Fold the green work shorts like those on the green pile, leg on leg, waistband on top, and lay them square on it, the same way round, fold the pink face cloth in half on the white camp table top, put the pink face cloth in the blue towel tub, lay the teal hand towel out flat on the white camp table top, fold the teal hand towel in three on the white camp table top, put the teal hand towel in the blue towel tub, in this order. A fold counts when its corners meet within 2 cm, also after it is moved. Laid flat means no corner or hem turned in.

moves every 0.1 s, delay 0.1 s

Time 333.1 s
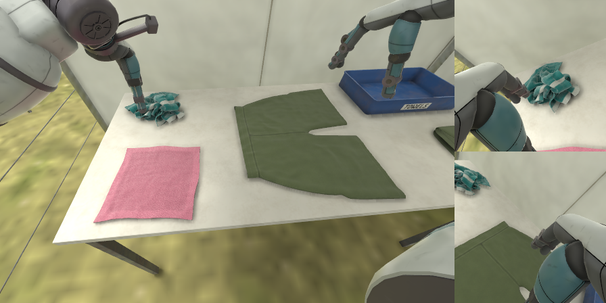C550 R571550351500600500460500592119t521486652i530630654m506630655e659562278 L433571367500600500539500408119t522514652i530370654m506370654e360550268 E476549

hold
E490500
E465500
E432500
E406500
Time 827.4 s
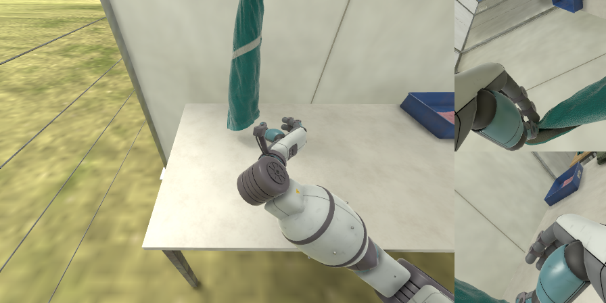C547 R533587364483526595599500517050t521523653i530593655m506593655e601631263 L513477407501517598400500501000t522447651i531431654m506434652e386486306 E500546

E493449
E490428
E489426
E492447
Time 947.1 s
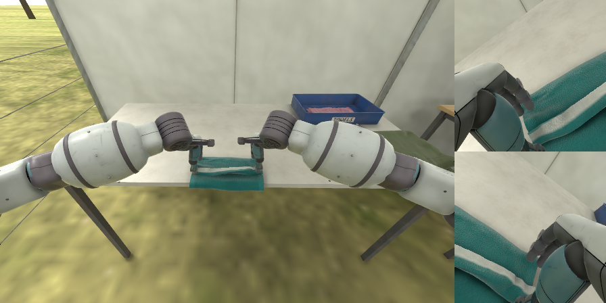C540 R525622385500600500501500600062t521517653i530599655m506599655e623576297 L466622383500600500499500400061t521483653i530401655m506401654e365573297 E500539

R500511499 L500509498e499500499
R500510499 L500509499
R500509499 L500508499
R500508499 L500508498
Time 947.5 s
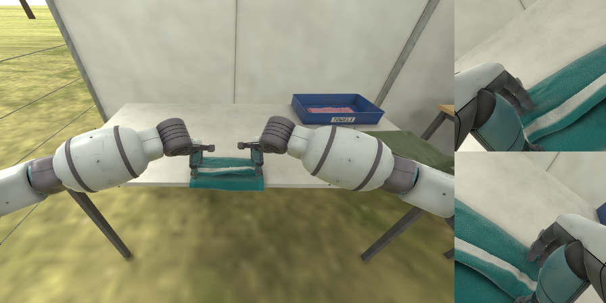C540 R525626384500600500501500600063t521517653i530599655m506600655e623577296 L466625382500600500499500400062t521483653i530400655m506401654e365574296 E500539

R500505499 L500505498
R500504498t500501500i500499500m500499500 L500503498t501499500i500502500m500501500
R500502498
R500501498t500502500i500498500m500498500 L500500498t500498500m500502500
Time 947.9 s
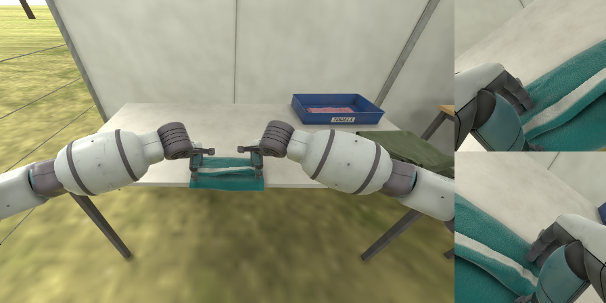C540 R525629384500600500501500600062t521517653i530599655m506600655e623578296 L466628381500600500499500400062t521483653i530400655m506401654e365575296 E500539

R500500497t500503500m500499500 Lt500498500m500501500
R500500497t500507500i500496500m500498500 L500501498t500494500i500503500m500502500
R500500497t500502500i500498500m500497500 Lt500498500m500502500
R500500497t500504500i500497500 L500500499t500495500i500504500
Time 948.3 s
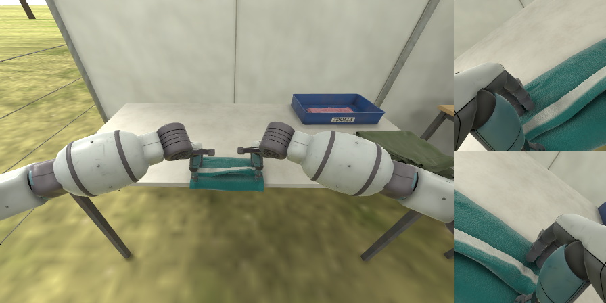C540 R525629383500600500501500600057t521520653i530597655m506598655e624578295 L466628380500600500499500400058t521481653i530402655m506402654e364575295 E500539

R500500497t500499500i500499500 L499500499t499500500i500502500
R500500496 L500500498t500498500i500503500m500504500
R500500496t500504500i500496500m500498500 L500500498t500497500i500503500m500502500
R500500496t500501500i500499500 Lt500499500i500502500
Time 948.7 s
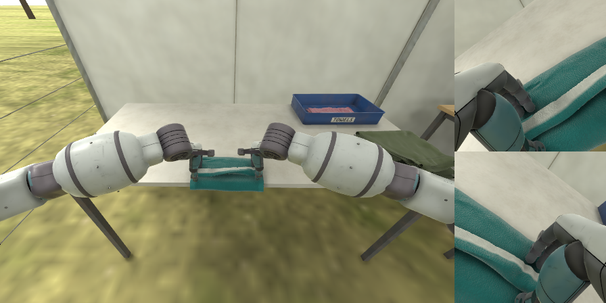C540 R525629381500600500501500600053t521522653i530595655m506595655e624578295 L466628380500600500499500400052t521478653i530406655m506404654e364575295 E500539

R500500496m500499500 L500500499t500498500i500502500m500502500
R500500496t500506499i500495499m500497499 Lt500496500i500504500
Rt500501500i500498500m500498500 L500500499t500499500i500501500m500501500
Rt500502500i500498500 Lm500501500
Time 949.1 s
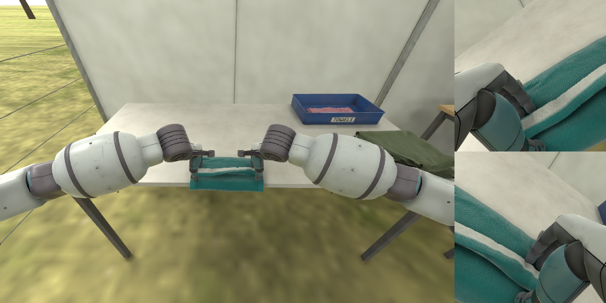C540 R525629379500600500501500600049t521524653i530593654m506594654e625579294 L466628379500600500499500400046t521475653i530409655m506407654e364575295 E500539

Rt500506500i500496500m500497500 Li500498500
Rt500499500i500501500m500499500 Lt500501500
hold
Rm500501500
